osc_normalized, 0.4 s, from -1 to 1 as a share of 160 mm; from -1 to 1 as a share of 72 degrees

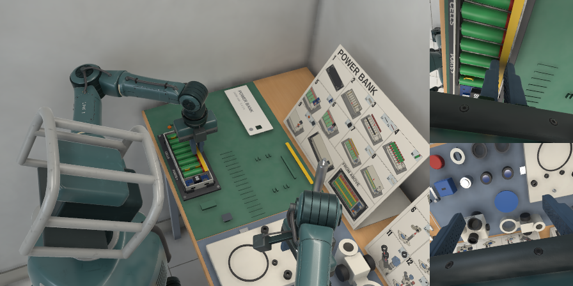R 376 -178 270, 0 0 -100, 0 100 0, 110. L 350 352 56, 1 1 -100, 100 -1 1, 9. Base. Camera 85 -511 1125, 23 61 -76, 93 -36 -1

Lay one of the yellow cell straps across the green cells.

[0.000, 0.000, 0.000, 0.000, 0.000, 0.000, -1.00, -0.242, 0.126, -0.011, -0.005, -0.002, 0.007, 1.00, 0.000, 0.000, 0.000]
